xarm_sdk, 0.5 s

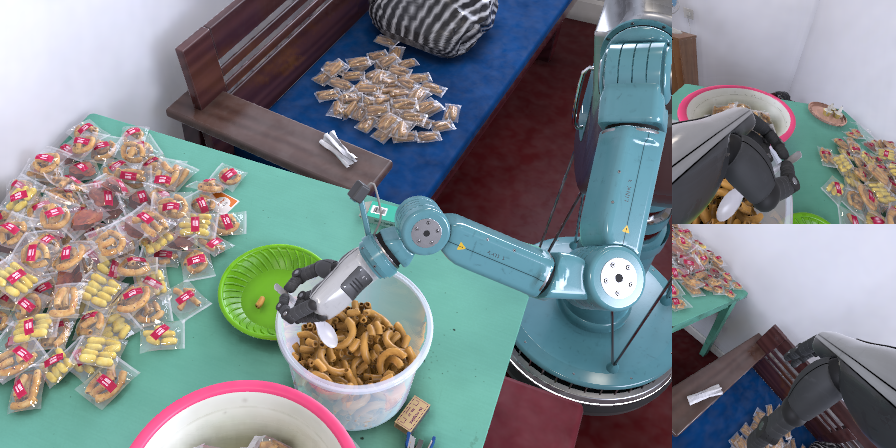R 567 25 281, 0 0 -100, 100 0 0, 96, tips 15 -12 123, 21 106 124, 4 106 125. L 474 689 178, 83 5 -55, 10 -99 7, 0, tips 18 -35 107, 19 -54 108, 7 -44 68. Camera 160 1269 1085, 25 -61 -75, -93 -38 1
right.set_servo_cartesian([566.9, 25.0, 280.6, -180.0, 0.0, 90.0])
right.set_gripper_position(850)
right.move_thumb(15.0, -12.0, 123.1)
right.move_index(21.2, 105.6, 124.3)
right.move_middle(4.0, 106.3, 125.3)
left.set_servo_cartesian([473.9, 689.1, 177.6, 172.6, -56.1, 12.1])
left.set_gripper_position(0)
left.move_thumb(17.5, -34.9, 106.7)
left.move_index(19.5, -54.2, 107.9)
left.move_middle(6.8, -44.1, 68.0)

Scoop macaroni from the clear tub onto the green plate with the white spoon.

right.set_servo_cartesian([566.8, 24.8, 280.7, -180.0, 0.0, 90.0])
left.set_servo_cartesian([447.1, 685.4, 137.4, 173.8, -48.4, 11.2])
left.move_thumb(18.8, -40.6, 104.2)
left.move_index(19.7, -49.7, 105.0)
left.move_middle(6.8, -44.2, 67.6)
